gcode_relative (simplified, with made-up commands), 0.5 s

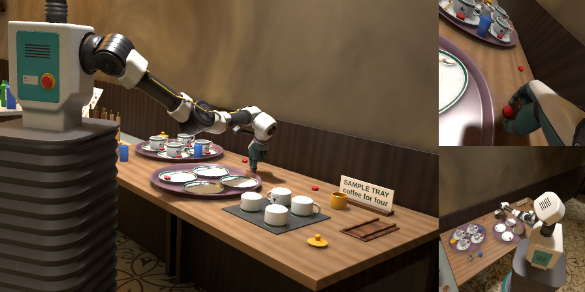R 541 -520 822, -1 0 -100, 93 36 0, 21, tips 15 22 124, 16 72 126, 6 43 74, -10 40 66, -21 39 60. Base. Camera -1281 -871 1320, 94 26 -22, 27 -96 5

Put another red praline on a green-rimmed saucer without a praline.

G91 G1 X-0.6 Y0.0 Z-6.7 A0.0 B0.0 C0.0 S0.0
M100 (thumb) 0.2 4.5 -1.3
M100 (index) -0.2 -6.3 -1.2
M100 (middle) 0.0 0.0 -2.2
M100 (ring) 0.0 0.0 -2.7
M100 (little) -0.3 0.0 -2.7
